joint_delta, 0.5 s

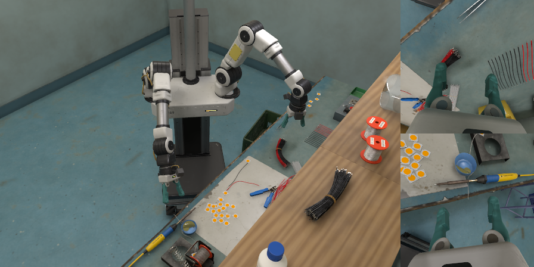R joints -13 47 -12 79 40 19 103, 676 -110 64, 62 14 -77, 63 -67 39, 72. L joints 42 17 0 108 0 55 -41, 352 435 107, 0 0 -100, 0 100 0, 72. Torso joints 514. Camera 1486 -68 1108, -74 6 -67, 8 100 -1

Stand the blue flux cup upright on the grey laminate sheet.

R477629483327640448745500
